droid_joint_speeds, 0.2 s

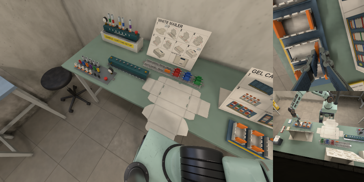R joints 71 58 34 72 -34 60 -120, 409 -481 86, -1 0 -100, 100 -4 -1, 7. Torso joints 401. Base. Camera -21 168 702, 45 25 -86, 48 -88 0

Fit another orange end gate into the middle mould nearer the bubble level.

[-0.01, 0.04, -0.02, 0.02, -0.01, -0.05, 0.02, 1.00, 0.000, 0.000, 0.000, 0.00]
